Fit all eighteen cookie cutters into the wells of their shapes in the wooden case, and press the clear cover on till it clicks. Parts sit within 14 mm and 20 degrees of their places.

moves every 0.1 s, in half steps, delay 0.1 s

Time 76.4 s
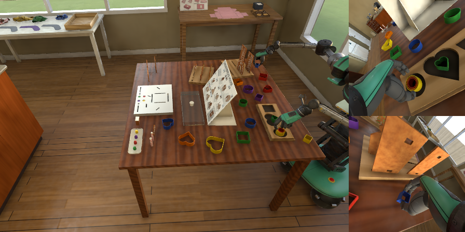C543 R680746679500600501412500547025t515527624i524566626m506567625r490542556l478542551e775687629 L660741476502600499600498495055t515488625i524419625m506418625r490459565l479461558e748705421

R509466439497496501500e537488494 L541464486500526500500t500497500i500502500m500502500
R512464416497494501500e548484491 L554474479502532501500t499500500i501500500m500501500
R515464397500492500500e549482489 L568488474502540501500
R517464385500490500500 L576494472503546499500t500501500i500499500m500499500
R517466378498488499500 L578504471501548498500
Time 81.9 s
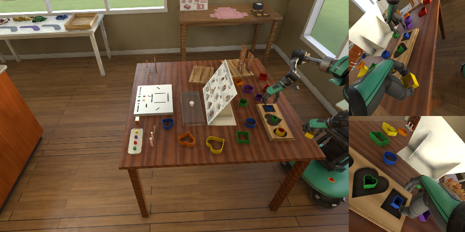C543 R657739537500600500400500491055t515512624i524582625m506582625r490540566l478539557e724696613 L698742464500600500566500424034t515477624i524429625m507428625r490459557l478459552e776710393

R468472506500470500500 L512466554500536500500r499498499
R472474506500476500500l500500501 L512468558500538500500
R478480504499482502500 L514474555500532500500
R485486503499490502500 L513478548500526500500
R493492501500496500500 L509484534500516500500
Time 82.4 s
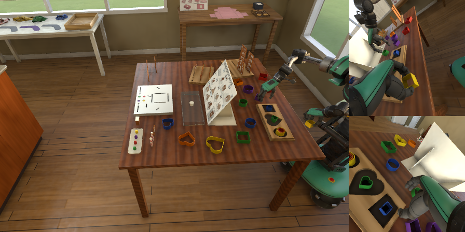C543 R649733538500600500405500468064t515507624i524586625m506586625r490540566l479539559e724695613 L701734479500600499539500408034t515477624i524429625m507428625r490457556l478459551e767708399

L506490523500510500500
L503494511
hold
hold
L500500500
hold
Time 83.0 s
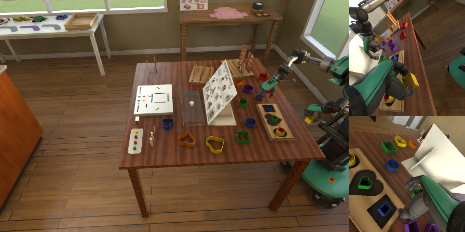C543 R649732538500600500406500467064t515507624i524586625m506586625r490540566l479539559e724695613 L702732483500600499533500406034t515477624i524429625m507428625r489457556l478459551e763707402

hold
hold
L499500502
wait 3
B502499498
B507496490
B514491479
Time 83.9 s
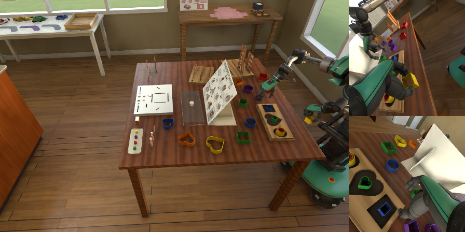C543 R649732539500600500406500467064t515507624i524586625m506586625r490540566l479539559e724695613 L702732483500600500533500405034t515477624i524429625m507428625r489457556l478459551e762707402

L496502503 B520487469
B526483461
B530480454
B533478450
B533478448
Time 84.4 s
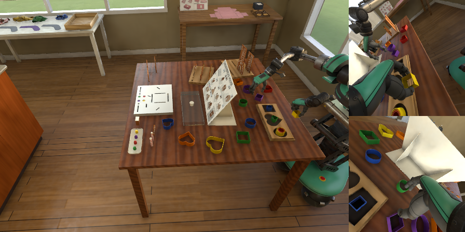C543 R639732561500600500402500479064t515507624i524586625m506586625r490540566l479539559e723695626 L685732500500600500521500402034t515477624i524429625m507428625r489457556l478459551e735707412

B533478449
B531480453
B527482459
B522486466
B516490476
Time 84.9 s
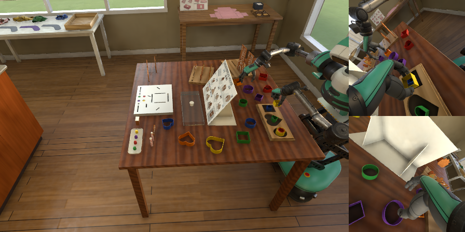C543 R631732596500600500400500497064t515507624i524586625m506586625r490540566l479539559e725695644 L665733527500600499502499400034t515477624i524429625m507428625r489457556l478459551e698707431

B509494487
R505496496
hold
hold
hold
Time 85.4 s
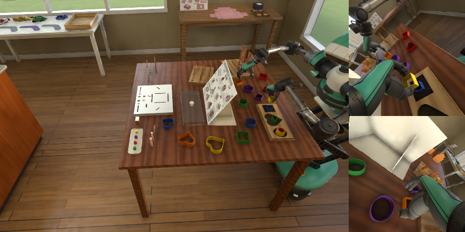C543 R630732605500600500400500502064t515507624i524586625m506586625r490540566l479539559e726695649 L661732535500600499498499400034t515477624i524429625m507428625r489457556l478459551e689707438

hold
hold
hold
R491500504500496500500 L502508496
R477502513500492500500 L501518494
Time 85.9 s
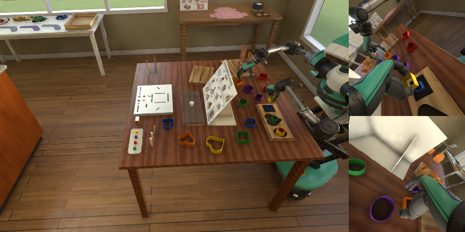C543 R630732605500600500400500502064t515507624i524586625m506586625r490540566l479539559e726695649 L661732535500600500498500400034t515477624i524429625m507428625r489457556l478459551e689707438

R464506522500486500500 L500524496
R451506529499478502500 L501524498
R439508534499466502500 L500516500
R430508538501458503500 L500508500
R429512542501458503500 L500506500
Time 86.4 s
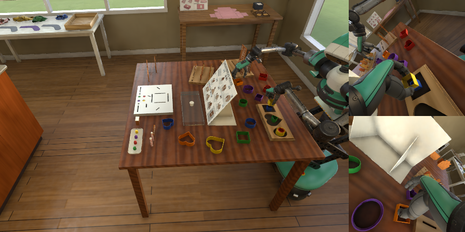C543 R619734611501600500401501483064t515507624i524586625m506586625r490540566l479539559e720698646 L661738534499600500498500400034t515477624i524429625m507428625r489457556l478459551e691710436

R432514539501462503500
R445520532501470503500
R461526523501478503500
R477526513501488503500
R493522505
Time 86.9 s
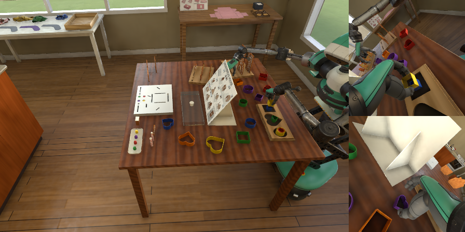C543 R603739620500600499412500453064t515507624i524586625m506586625r490540566l479539559e706703637 L661739534500600500498500400034t515477624i524429625m507428625r489457556l478459551e691710436

R501516503502498501500
R500508500
R500504500 Lt502490498i499507498m499505499
hold
hold
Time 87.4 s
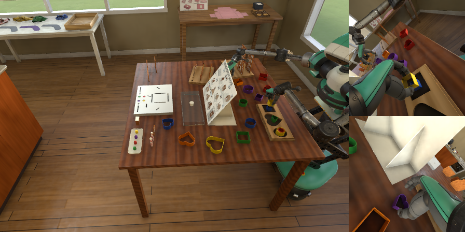C543 R602743621500600500413500450064t515507624i524586625m506586625r490540566l479539559e705704636 L661739534499600500498500400034t515477624i524429625m507429625r489457556l478459551e691710436

hold
hold
R500512504 L498510499502500496500
R501526512500502500500 L496518498504500493500
R500534509 L496518500
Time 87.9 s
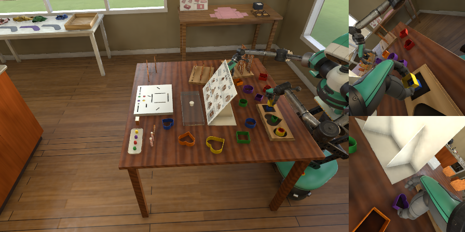C543 R602743621500600500413500450064t515507624i524586625m506586625r490540566l479539559e705704636 L661739534500600500498500400034t516478624i524429625m506429625r489457556l478459551e691711436

R500534504t500504500i500497500m500497500 L497514501
R500526500t500509500i500491500m500492500 L500514500
R500514500t500513500i500488500m500488500 L501516498
R500506500t500512500i500488500m500488500 L500520500500498500500
Rt500503500i500499500m500499500r500500499 L500522500500496500500t500489498i499506499
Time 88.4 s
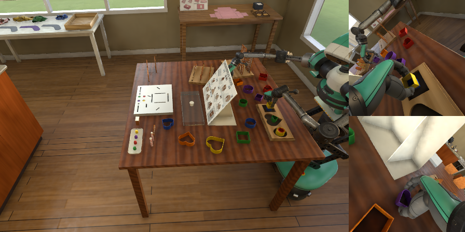C543 R602752623500600500413500451049t515515624i524578625m506579625r490540566l479539559e705707635 L660744534503600501498501400034t516478624i524429625m506429625r489457556l478459551e692714436

Rt501506499i500498499m500499499r500500497l500500498 L500520500
Rt501511498i499497499m500498498l501500497 L499518502500498500500
Rm500496499r500500497 L499512502500498500500
Rt501511499i499493500m500494499r500500497l501501497 L500508500t500492499i500505499m500503500
Rr500500497 Lt500497500i500502500m500501500
